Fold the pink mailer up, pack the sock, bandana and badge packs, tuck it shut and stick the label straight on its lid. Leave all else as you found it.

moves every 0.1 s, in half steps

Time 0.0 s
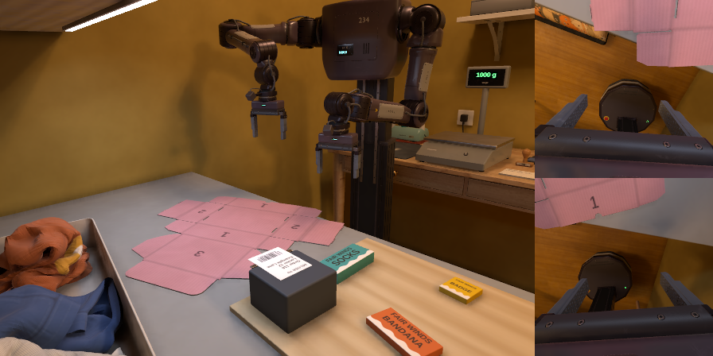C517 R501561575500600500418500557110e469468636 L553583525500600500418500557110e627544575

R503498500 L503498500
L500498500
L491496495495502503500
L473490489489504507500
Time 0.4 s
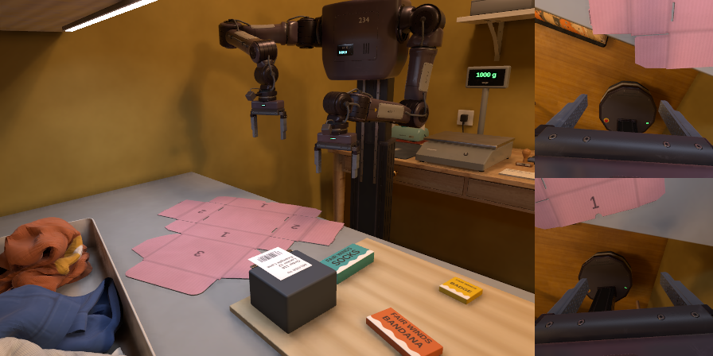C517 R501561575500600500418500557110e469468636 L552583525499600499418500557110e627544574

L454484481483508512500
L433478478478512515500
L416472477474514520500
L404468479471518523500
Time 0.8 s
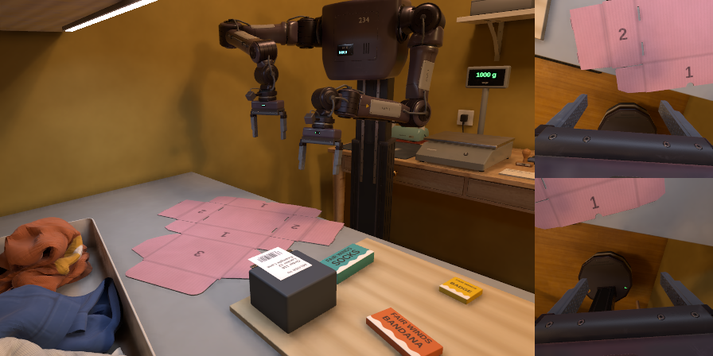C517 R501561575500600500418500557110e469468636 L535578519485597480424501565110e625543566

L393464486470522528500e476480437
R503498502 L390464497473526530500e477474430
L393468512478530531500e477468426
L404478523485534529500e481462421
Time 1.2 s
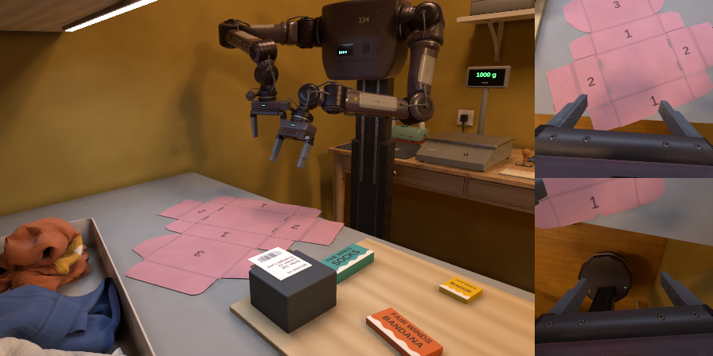C517 R501561575500600500418500557110e469468637 L510571520460586468439501579110e621538551

L421494534491536524500e478454421
L440508539498538516500e477446423
L463522540505538507500e473440428
L487534533511534499500e471434433
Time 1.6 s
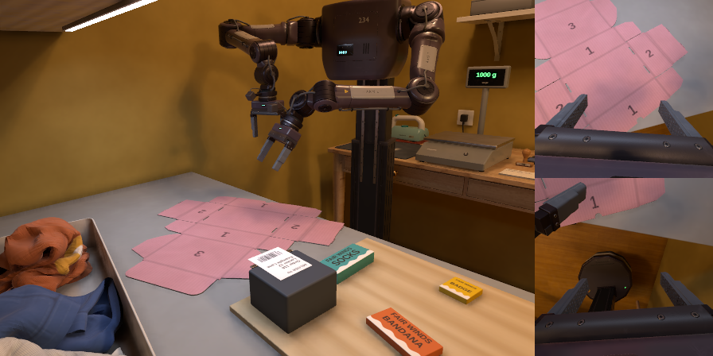C517 R501561575500600500418500557110e469468637 L498574528445581481463496593110e616526534

L511542519516528490500e472430439
L535546497517522482500e472426445
L558544475516512474500e476422450
L577536452517502470500e479422455
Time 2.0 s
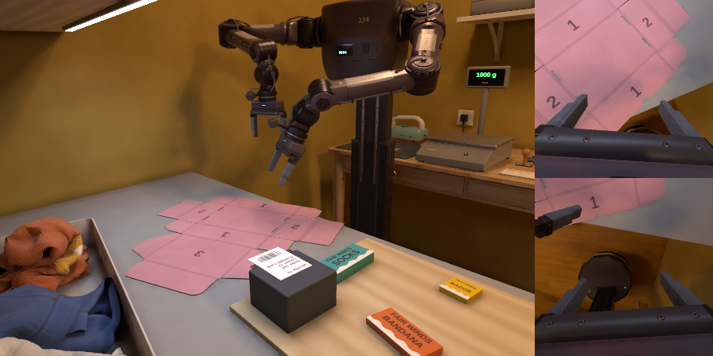C517 R501561575500600500418500557110e469468637 L507584525457590498474490596110e611510521

L588522435516494467500e483424463
L594508424515488466500e485428470
L591496422511482468500e485436478
L585486422508478471500e488440483
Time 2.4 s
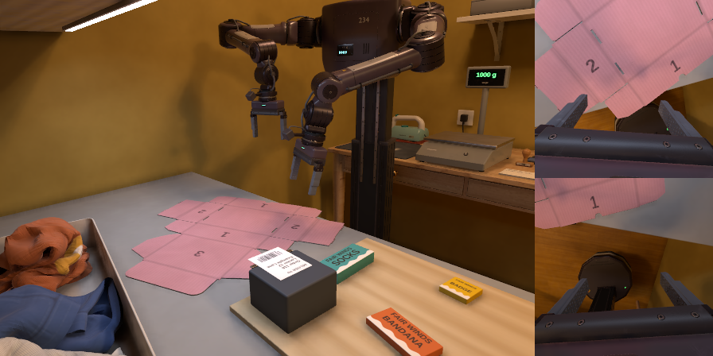C517 R501561575500600500418500557110e469468637 L526586508480598504461488591110e610494513

L577478429507476475500e490446487
L567474438505478478500e491454493
L555474454502482484500e492468494
L539478467502486488500e496478499
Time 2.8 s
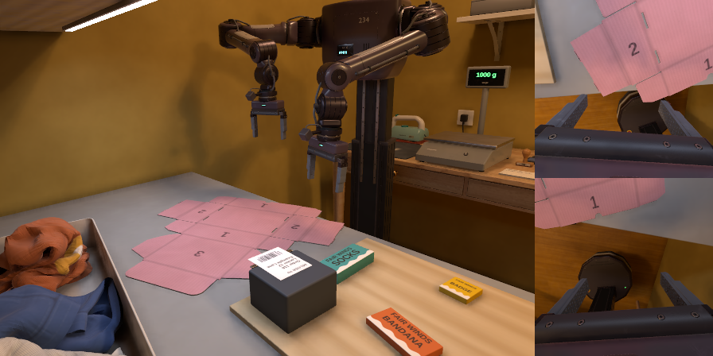C517 R501561575500600500418500557110e469468637 L540581495494600505445492583110e610484510

L526488480501490493500e492488501
L511494493
hold
L503498502
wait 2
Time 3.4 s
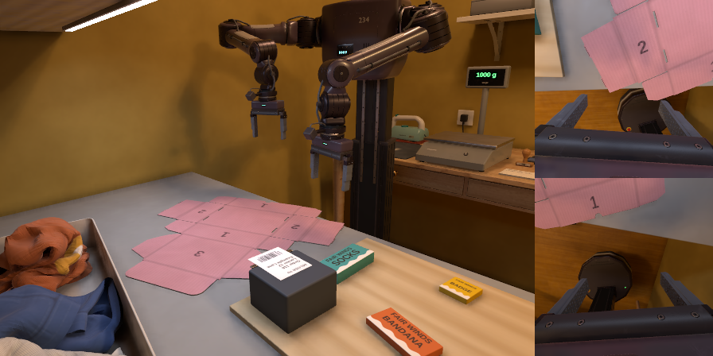C517 R501561575500600500418500557110e469468637 L542580493496600505443493582110e610482510

hold
hold
L505498504
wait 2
L504498501
R503500500
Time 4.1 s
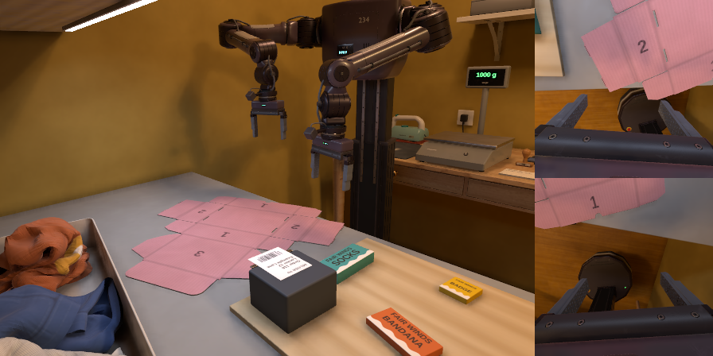C517 R501561575500600500418500557110e469468637 L542580494496600505443493582110e611482510

R498504496
R493508489502498497500
R488514483505498497500
R480520477505498497500
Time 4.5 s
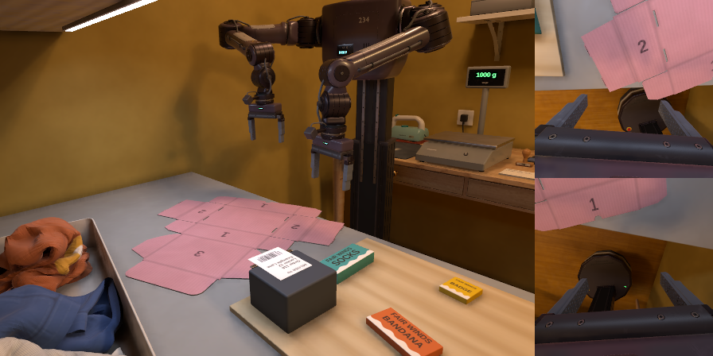C517 R499564572502600503417500556110e469469634 L542580494496600505443493582110e611482510

R475526470505496494500e503502464
R467530464505494494500e506500454
R463530460504494495500e509506451
R457532458501494496500e510508452
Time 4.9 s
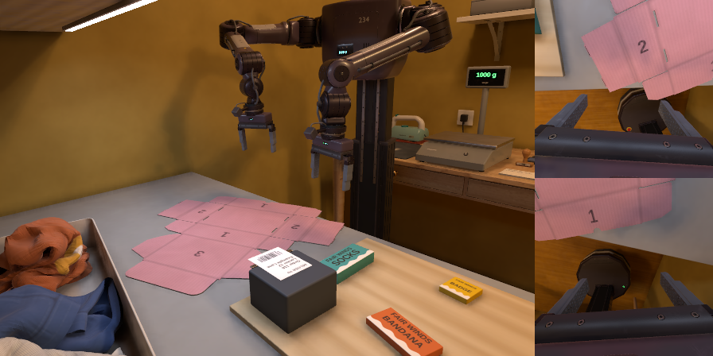C517 R491571563507600506415503552110e471470625 L542580494496600505443493582110e611482510

R452532454499492494500e516510451
R449530452498490496500e517514447
R446526452496490499500e518512448
R446520452494490501500e520510447
